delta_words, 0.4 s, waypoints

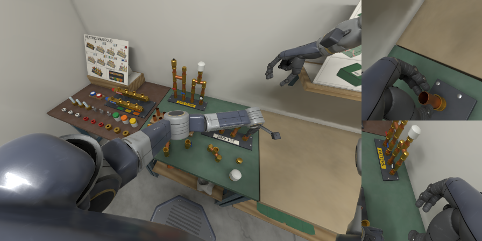R 369 260 418, 0 100 0, -43 0 90, 39, tips 15 20 124, 24 74 125, 6 74 125, -10 40 66, -21 39 60. L 382 568 369, 0 100 0, -79 0 -62, 22, tips 15 -29 124, 24 -65 125, 6 -66 125, -10 -43 56, -22 -41 50. Base. Head 22 51. Camera 1445, 0 78 63, 100 0 0

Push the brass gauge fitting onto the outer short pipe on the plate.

R right 0 close 1t500500500i500499500m500500500r500500500l500500499 L left 36 up 89 away 11 ccw 1 open 9t500505500i500495500m500495500r500503509l501502507 B500500500
